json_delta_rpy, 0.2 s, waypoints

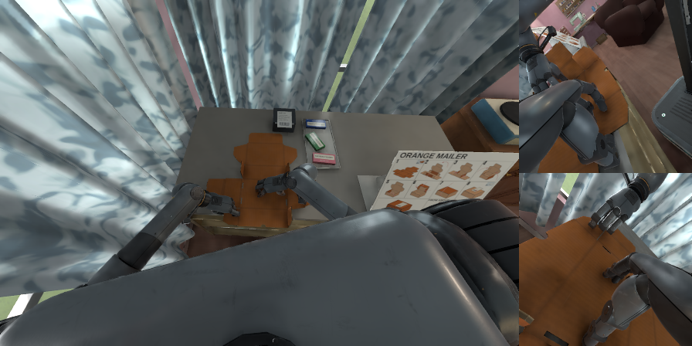R 376 -134 796, 9 2 -100, 27 96 4, 94, tips 16 -12 122, 28 99 126, 6 99 124, -17 101 121. L 338 68 782, -3 -10 -99, 28 95 -10, 25, tips 17 -18 108, 27 -75 109, 6 -44 75, -13 -40 67. Base. Head -14 62. Camera 109 -15 1529, 46 -11 -88, -24 -97 0

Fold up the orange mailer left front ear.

{"right": {"position": {"x": -1.8, "y": -2.5, "z": -14.0}, "rotation": {"roll": -0.4, "pitch": 0.9, "yaw": 0.3}, "grip": 0.95, "thumb": {"thumb_x": 0.0, "thumb_y": 4.1, "thumb_z": 0.8}, "index": {"index_x": 0.0, "index_y": 1.6, "index_z": -0.9}, "middle": {"middle_x": 0.0, "middle_y": 1.9, "middle_z": 0.8}, "ring": {"ring_x": 0.0, "ring_y": 0.2, "ring_z": 0.0}}, "left": {"position": {"x": 3.2, "y": -1.3, "z": -2.6}, "rotation": {"roll": 0.0, "pitch": 0.2, "yaw": 0.0}, "grip": 0.27, "thumb": {"thumb_x": 0.0, "thumb_y": 1.0, "thumb_z": 0.0}, "index": {"index_x": 0.1, "index_y": -0.1, "index_z": 0.1}, "middle": {"middle_x": 0.0, "middle_y": 0.0, "middle_z": 0.2}, "ring": {"ring_x": 0.1, "ring_y": -0.2, "ring_z": -0.8}}}
